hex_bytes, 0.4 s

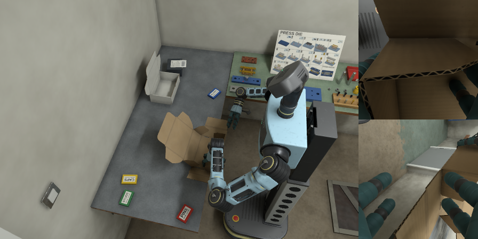R 242 1452 1045, -35 50 -80, -20 -87 -45, 59, tips 18 -38 131, 19 38 131, -19 38 131, -19 -38 131. L 108 1449 772, -5 100 1, -96 -5 29, 76, tips 19 49 130, 19 -43 131, -19 -46 131, -19 48 130. Base. Camera 1462, -5 79 61, 100 6 0

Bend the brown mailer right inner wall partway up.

6CAA3F7247C47EA801776800800800800800800800800800800800800800804802800800800569800800800800800800800800800800800800800800800
